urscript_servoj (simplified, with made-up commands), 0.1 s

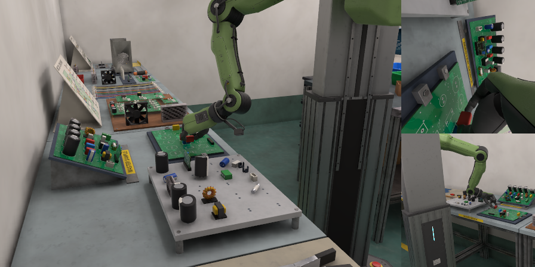R joints -64 49 99 -82 98, -93 -550 11, -71 -17 -68, 20 -98 3, 13, tips 16 27 124, 16 64 125, 7 45 62, -11 43 56. Torso joints 812. Base. Camera 1022 -637 414, -94 10 -33, 12 99 -2
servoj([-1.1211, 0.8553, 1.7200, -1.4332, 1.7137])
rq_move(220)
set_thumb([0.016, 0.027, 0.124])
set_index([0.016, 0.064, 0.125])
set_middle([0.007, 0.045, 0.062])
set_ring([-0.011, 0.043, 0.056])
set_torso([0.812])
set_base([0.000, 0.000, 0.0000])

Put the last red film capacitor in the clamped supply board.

servoj([-1.0955, 0.8414, 1.6926, -1.4275, 1.6887])
rq_move(255)
set_thumb([0.016, 0.035, 0.122])
set_index([0.016, 0.056, 0.123])
set_base([0.000, 0.000, 0.0002])
